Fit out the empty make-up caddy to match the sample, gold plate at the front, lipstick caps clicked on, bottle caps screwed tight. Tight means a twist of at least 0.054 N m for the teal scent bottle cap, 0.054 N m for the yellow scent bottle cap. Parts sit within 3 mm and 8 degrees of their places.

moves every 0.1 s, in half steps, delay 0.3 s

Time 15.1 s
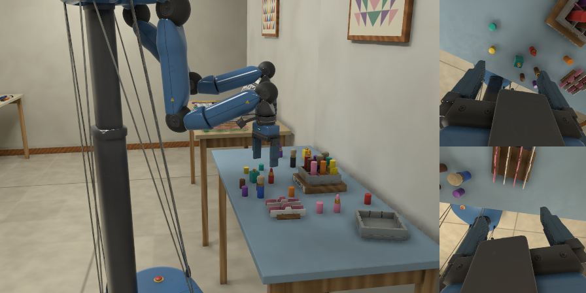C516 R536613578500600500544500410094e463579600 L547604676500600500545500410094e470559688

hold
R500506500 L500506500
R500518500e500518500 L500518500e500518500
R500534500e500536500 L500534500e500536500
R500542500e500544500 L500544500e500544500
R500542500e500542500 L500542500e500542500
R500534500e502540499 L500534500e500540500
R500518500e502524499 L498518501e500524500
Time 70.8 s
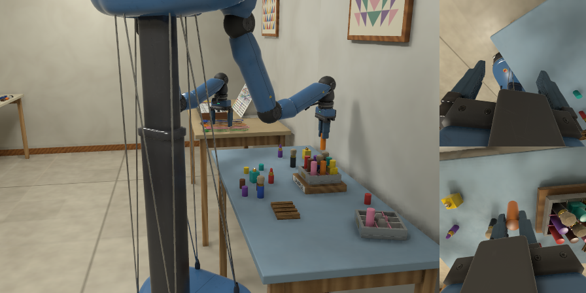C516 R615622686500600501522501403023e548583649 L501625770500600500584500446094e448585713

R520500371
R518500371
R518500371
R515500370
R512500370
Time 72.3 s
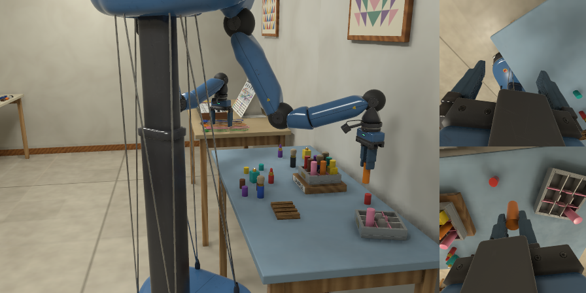C516 R626622581500600501522501403023e554581615 L501625770500600500584500446094e448585713

R493528375
R491550384
R492554415
R495544444
R499526474
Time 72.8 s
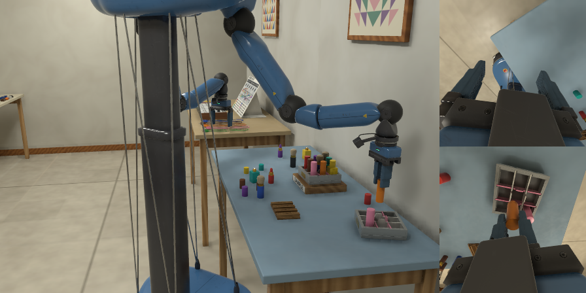C516 R624626547499600501522501403023e561572598 L501625770500600500584500446094e448585713

hold
R498500501
hold
hold
R499502498
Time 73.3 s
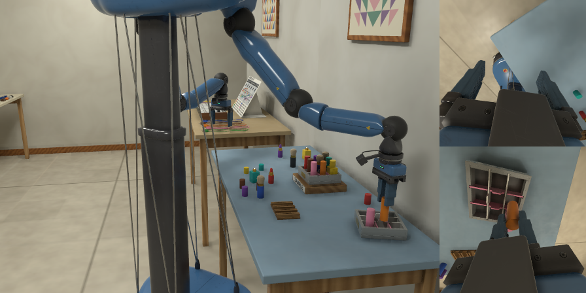C516 R624634537500600500522500403023e564565589 L501625770500600500584500446094e448585713

R499514498
R500526500
R500538500
R500542500499500498514
R500532500499500498506
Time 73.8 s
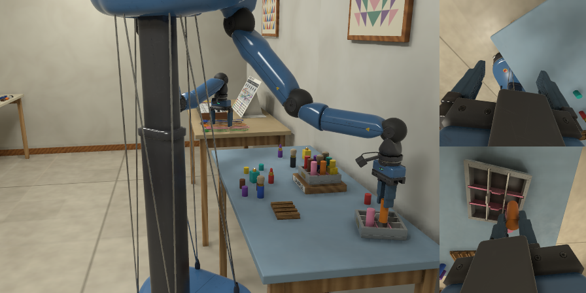C516 R623637537500600500522500403023e564565589 L501625770500600500584500446094e448585713

R500516500
hold
hold
R500502500
hold
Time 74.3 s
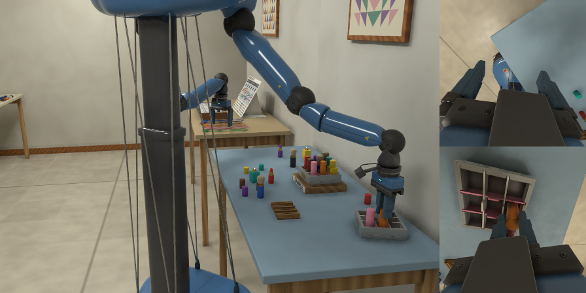C516 R624644537500600500522500403023e566563588 L501625770500600500584500446094e448585713

hold
hold
hold
R500476500
R498452505500500500513
R493432523
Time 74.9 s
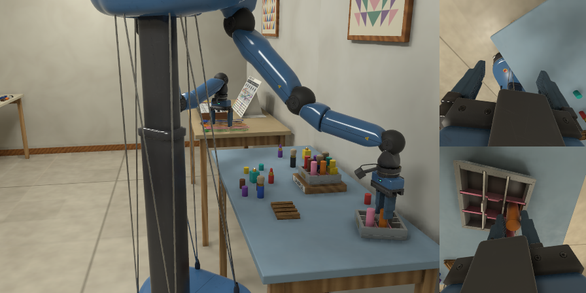C516 R624645537500600500522500403029e566563588 L501625770500600500584500446094e448585713

R489422545
R481434576
R475458601
R472482616
R469494619
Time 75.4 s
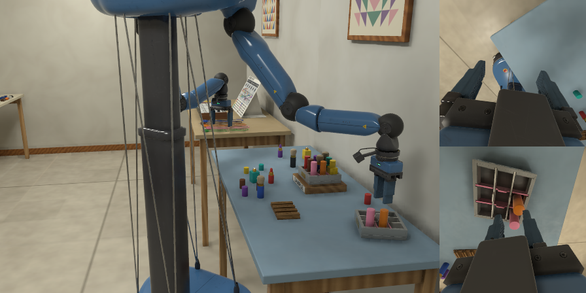C516 R622631542501600499522499403042e561570594 L501625770500600500584500446094e448585713

R467500620
R467502620
R464502619
R463502620
R463502620
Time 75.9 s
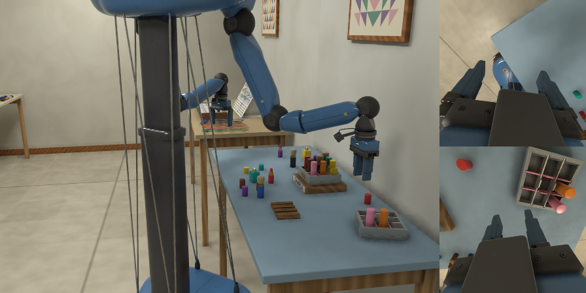C516 R616625569501600499522499403042e548583612 L501625770500600500584500446094e448585713

R462502618
R459500618
R459500618
R456502617
R454502616
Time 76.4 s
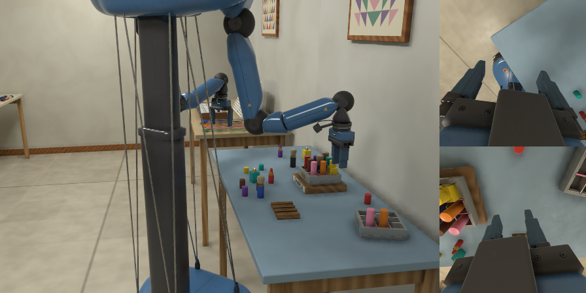C516 R606625601501600499522499403042e531589626 L501625770500600500584500446094e448585713

R451500615
R448500614
R448502612
R444502609
R439502607
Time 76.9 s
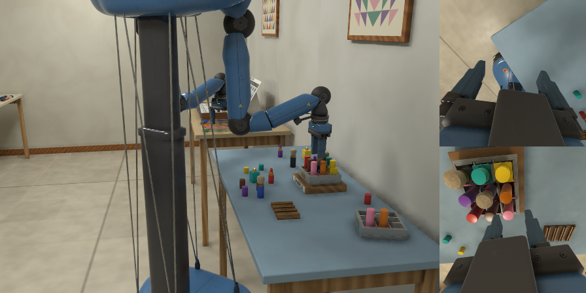C516 R593625636501600499522499403042e517591631 L501625770500600500584500446094e448585713

R433500606
R427500602
R423502597
R414510588
R404522577
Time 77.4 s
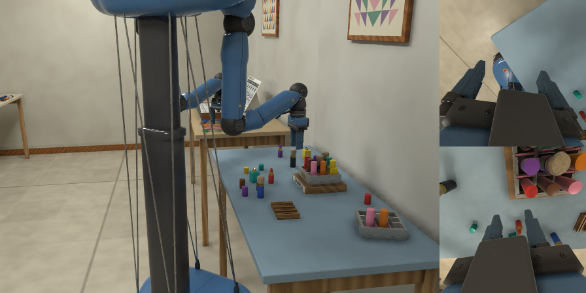C516 R579625662501600499522499403042e511590627 L501625770500600500584500446094e448585713

R394546560
R387572541
R386584517
R392586497
R418572486
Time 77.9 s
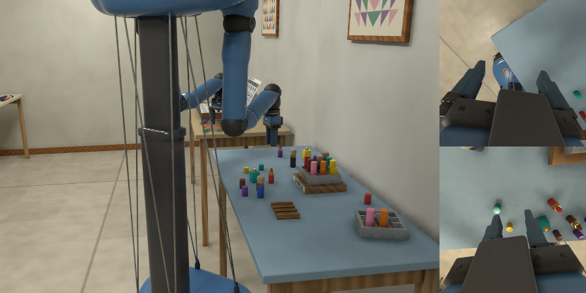C516 R556629686501600499522499403042e511590622 L501625770500600500584500446094e448585713

R448552485
R476528492
R492510497
hold
hold
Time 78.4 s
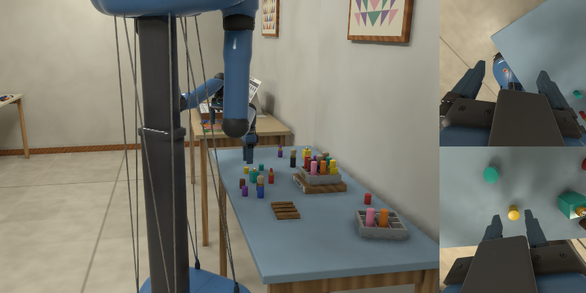C516 R530649688501600499522499403042e513588610 L501625770500600500584500446094e448585713

R500512500
R500524500
R500530500
R500532500501500502472
R500524500
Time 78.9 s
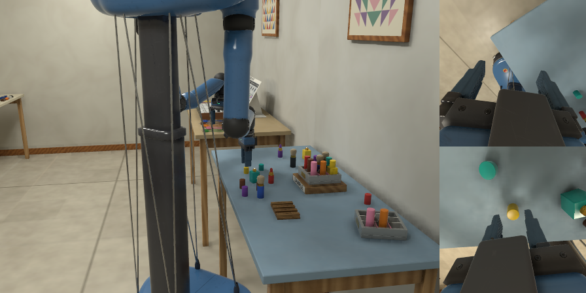C516 R528652688500600500522500403042e513588609 L501625770500600500584500446094e448585713

R500512500
R500504500
hold
hold
hold
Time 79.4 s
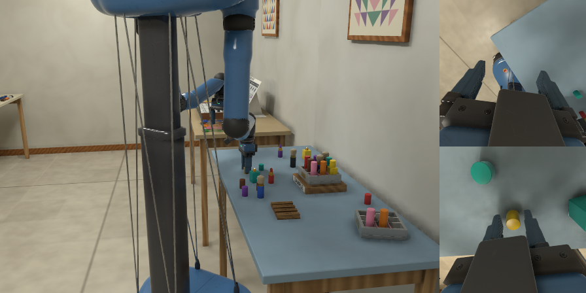C516 R528659688499600500522500403033e513588610 L501625770500600500584500446094e448585713

hold
R500480500
R501456502500498500500
R510434506500490500500
R522418514499478498500
R547416528499456498500
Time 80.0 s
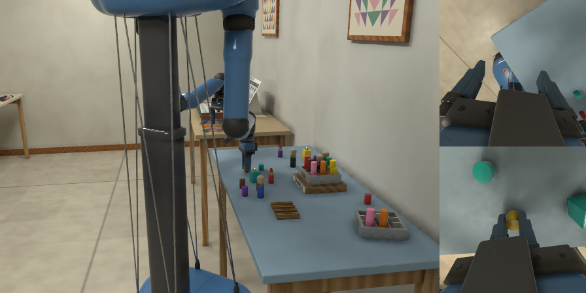C516 R528656688499600500523501403023e513588610 L501625770500600500584500446094e448585713

R570426544500434500500
R586452554498418501500
R596480560499410498500
R601494562499406498500
R601498562499404498500
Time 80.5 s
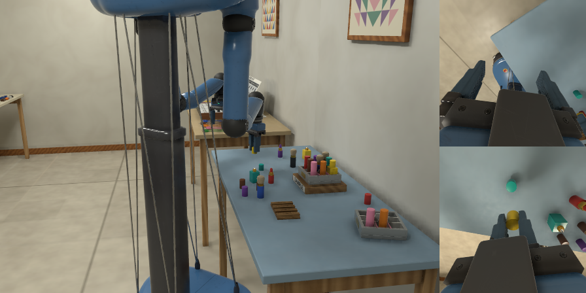C516 R540636695499600501559501419023e513590618 L501624770500600500584500446094e448585713

R601500562501404497500
R601500562502404499500
R603498561502402499500
R604498563501402497500
R602500564501404497500
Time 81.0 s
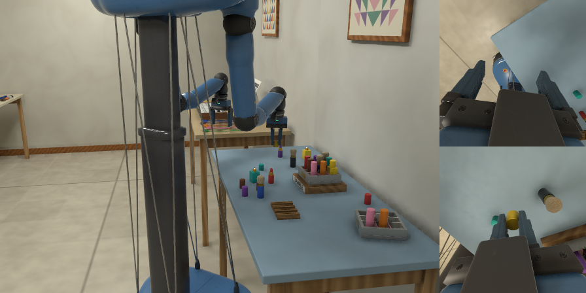C516 R567635712499600500600501495023e524589643 L501625770500600500584500446094e448585713

R601500562500404500500
R595506558502410499500
R586516554501418497500
R564526540501438497500
R541530525502462499500
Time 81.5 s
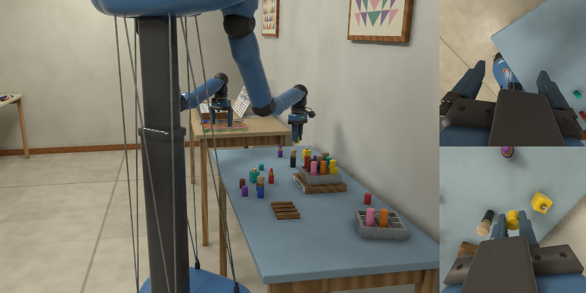C516 R595635728499600499565501576023e543580664 L501625770500600500584500446094e448585713

R519522511502482499500
hold
hold
hold
R499506498
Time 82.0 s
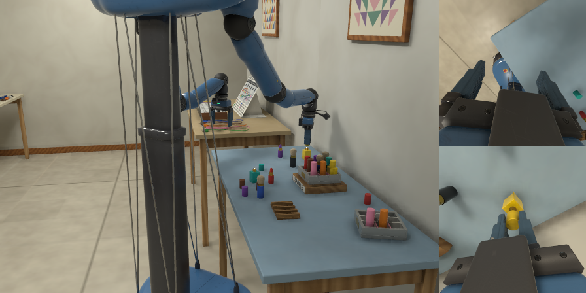C516 R607641736500600499529501596023e556568677 L501625770500600500584500446094e448585713

R499512498
R499516498
R500516500
R500514500
R497510499500508500500
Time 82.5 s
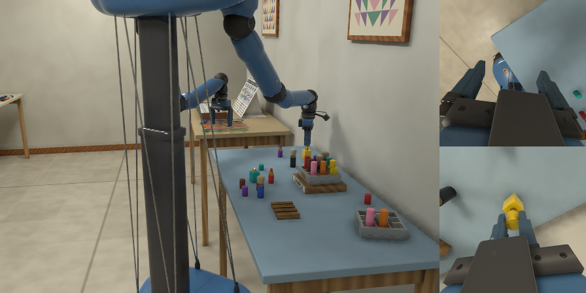C516 R607643736500600500529501596023e556568677 L501625770500600500584500446094e448585713

R497508499502548499500
R499508498500590500500
R498508496500610500500
R498508496500616500500
R498508496501616502500
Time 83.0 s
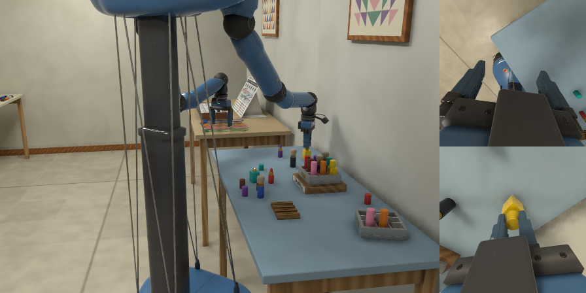C516 R607646736500600500552500585023e557567677 L501625770500600500584500446094e448585713

R498508496499616503500
R498508496498616501500
R496508497500616500500
R496508497500616500500
R498508496499616503500
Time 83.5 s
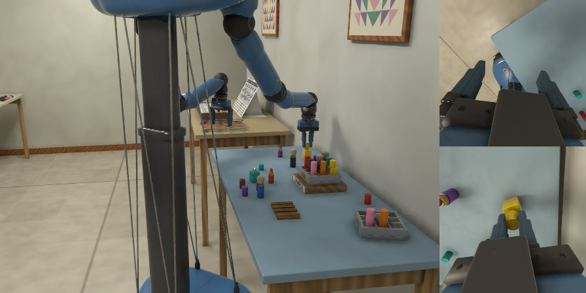C516 R607646736500600500600500494023e557567677 L501625770500600500584500446094e448585713

R498508496499616503500
R496508497500614500500
R496508497500614500500
R496508497501616502500
R496508497501616502500
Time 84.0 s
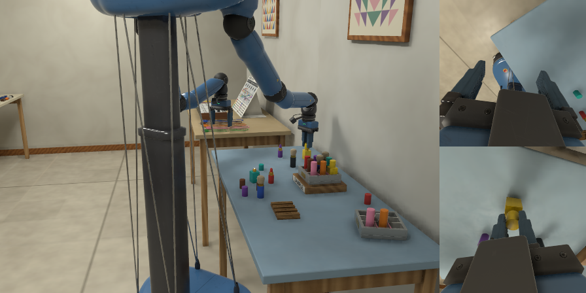C516 R607646736500600500542500409023e557567677 L501625770500600500584500446094e448585713

R496508497499616503500
R496508497499616503500
R496508497500616500500
R496508497500616500500
R496508497501616502500
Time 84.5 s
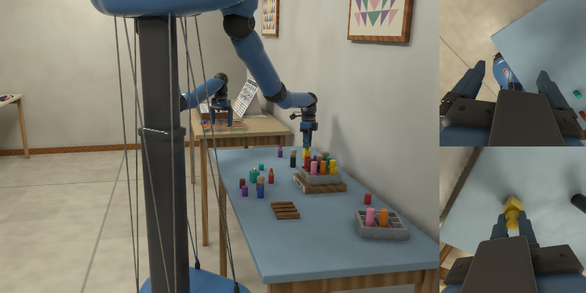C516 R607646736500600500439500421023e556567677 L501625770500600500584500446094e448585713

R497508499499616503500
R497508499499610503514
R499504498500578500509
R500500500500542500500
R500500500500518500500
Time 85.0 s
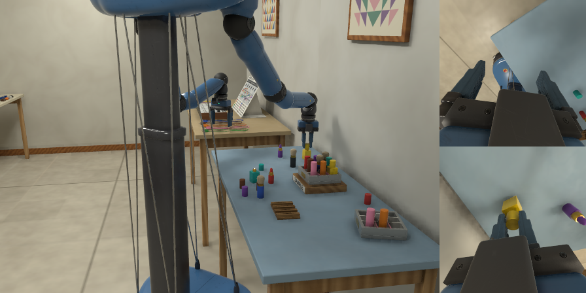C516 R607646736500600500401500517023e557567677 L501624770500600500584500446094e448585713

R500500500500506500500
hold
hold
hold
hold
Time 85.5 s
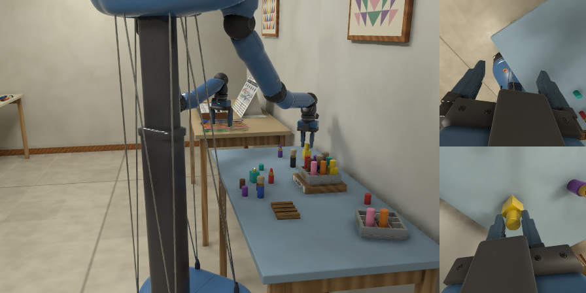C516 R607646736500600500411500545032e556567677 L501625770500600500584500446094e448585713

R500500500500454500500
R500500500500408500500
R500500500500392500500
R500498500500392500500
R500498500500392500500
R500500500500392500500
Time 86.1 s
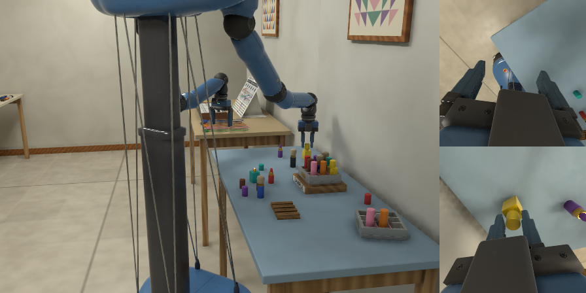C516 R607646736500600500401500512032e557567677 L501625770500600500584500446094e448585713

R497500499500390500500
R500498500500390500500
R500500500500390500500
R500500500500392500500
R499500498500392500500
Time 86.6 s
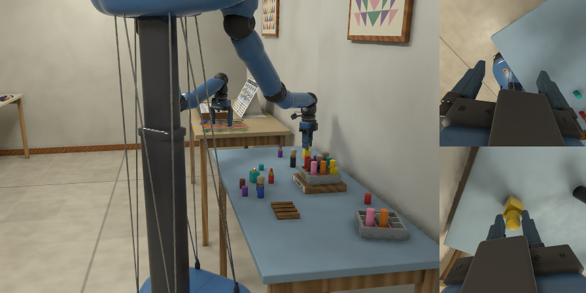C516 R607646736500600500438500421032e556567677 L501625770500600500584500446094e448585713

R499498498500390500500
R500500500500390500500
R500500500500392500500
R500498500500392500500
R500498500500392500500
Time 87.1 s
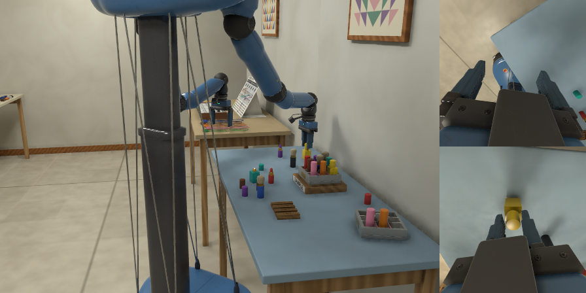C516 R607646736500600501546500411032e557567677 L501625770500600500584500446094e448585713

R500500500500390500500
R500500500499390498500
R500498500499392498500
R499498498500392500500
R500500500500390500500
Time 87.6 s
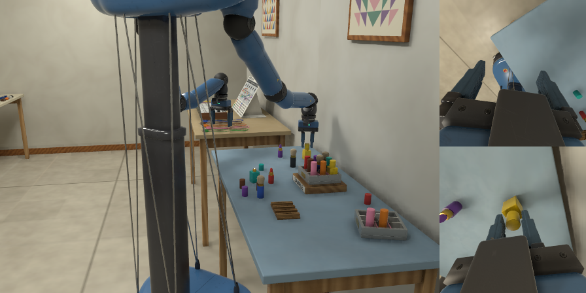C516 R607646736499600500599501484032e557567677 L501625770500600500584500446094e448585713

R500500500500390500500
R500498500500392500500
R500498500500392500500
R499500498500390500500
R498500501500390500500
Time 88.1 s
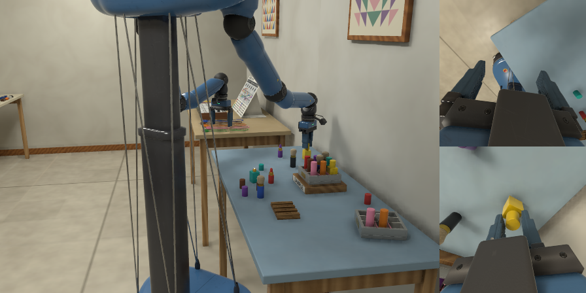C516 R607646736500600500564500577032e557567677 L501625770500600500584500446094e448585713

R500500500500392500500
R500500500500400500482
R500500500500438500500
R500498500500478500500
R500498500
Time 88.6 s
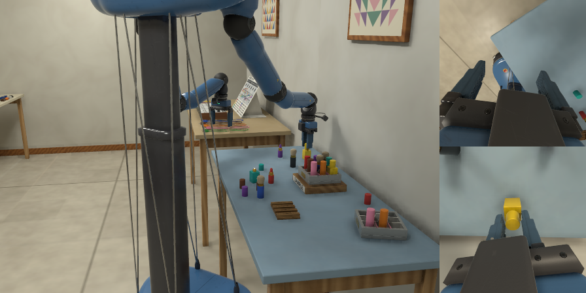C516 R607646736500600500458500591032e557567677 L501625770500600500584500446094e448585713

hold
hold
R499500498500508500500
R499504498500548500500
R496506497500592500500
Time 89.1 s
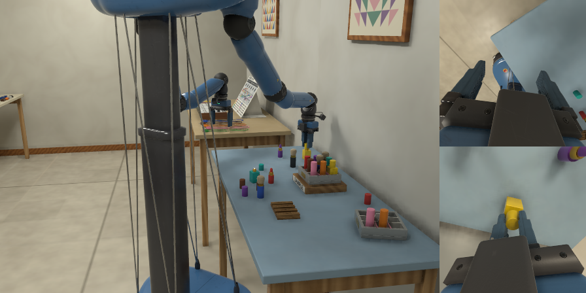C516 R607646736500600500442501581023e557567677 L501625770500600500584500446094e448585713

R496508497500612500500
R497508499500616500500
R499508498500616500500
R497508499500616500500
R497508499501616502500
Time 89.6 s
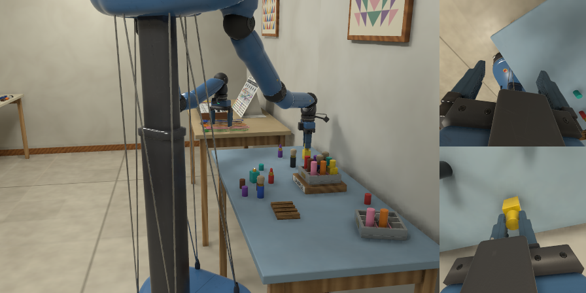C516 R607646736500600500506500600023e557567677 L501624770500600500584500446094e448585713

R497508499501616502500
R497508499501616502500
R497508499498616501500
R499508498498618501500
R499508498501618502500
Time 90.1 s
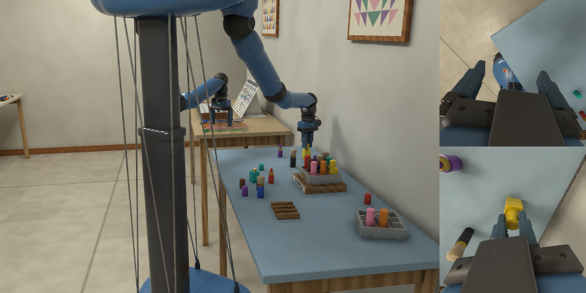C516 R607646736500600500592500540023e557567677 L501625770500600500584500446094e448585713

R499508498501616502500
R500508500500616500500
R500508500500616500500
R500508500500616500500
R500508500500616500500
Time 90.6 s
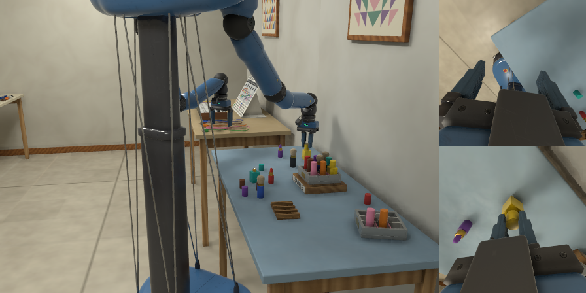C516 R607646736500600500578500437023e557567677 L501625770500600500584500446094e448585713

R500508500500616500500
R499508498500616500500
R499508498500616500500
R499508498500616500500
R499508498500618500500
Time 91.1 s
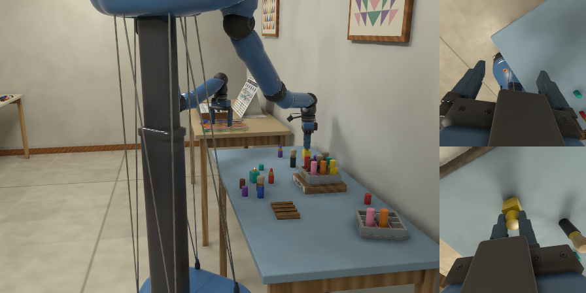C516 R607646736500600500490500400023e557567677 L501625770500600500584500446094e448585713

R499508498500618500500
R499508498500616500500
R499508498500616500500
R499508498500610500514
R500504500500580500509
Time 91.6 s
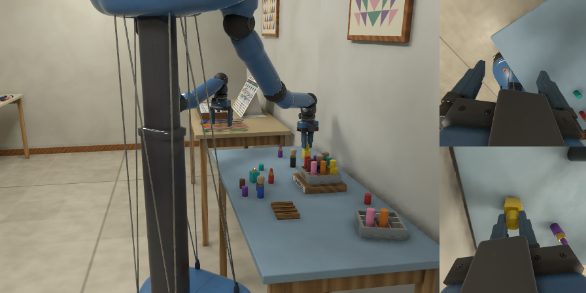C516 R607647736500600500404500474023e557567677 L501625770500600500584500446094e448585713

R502502499500544500500
R503498501500518500500
R501496502500506500500
hold
hold
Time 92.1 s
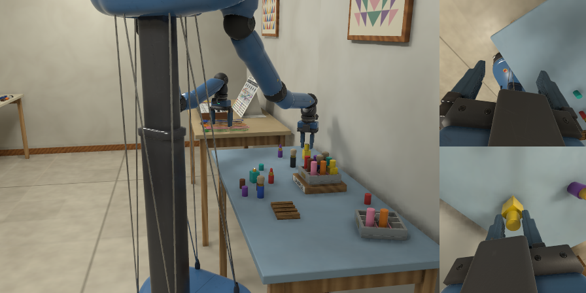C516 R607647736500600500410500544032e557567677 L501625770500600500584500446094e448585713

hold
hold
R500500500500454500500
R499500498500408500500
R499500498500392500500
R500500500500392500500
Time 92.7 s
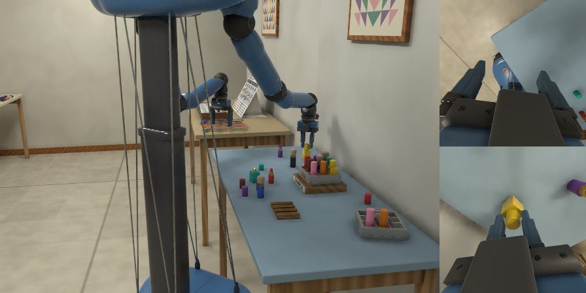C516 R607647736500600500411500545032e557567678 L501625770500600500584500446094e448585713

R500498500500390500500
R500498500500390500500
R499500498500392500500
R499500498500392500500
R500500500501390502500
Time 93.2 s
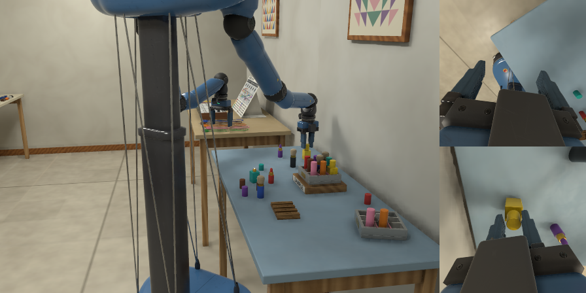C516 R607647736500600500407500462032e557567678 L501625770500600500584500446094e448585713

R500500500501390502500
R500500500500392500500
R499500498500392500500
R498498501500392500500
R498498501500390500500
